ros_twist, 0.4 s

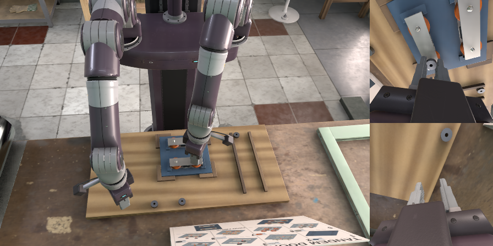R 572 -203 87, 0 0 -100, 88 48 0, 35. L 439 35 67, 0 0 -100, -87 49 0, 20. Base. Camera 938 -75 899, -61 8 -79, 10 100 3

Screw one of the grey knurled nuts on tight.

right_twist: {linear: {x: 0.000, y: 0.000, z: 0.000}, angular: {x: 0.00, y: 0.00, z: 0.00}}
right_gripper: {position: 0.035}
left_twist: {linear: {x: 0.000, y: 0.000, z: 0.000}, angular: {x: -0.01, y: 0.01, z: -2.14}}
left_gripper: {position: 0.000}
cmd_vel: {linear: {x: 0.000, y: 0.000}, angular: {z: 0.000}}
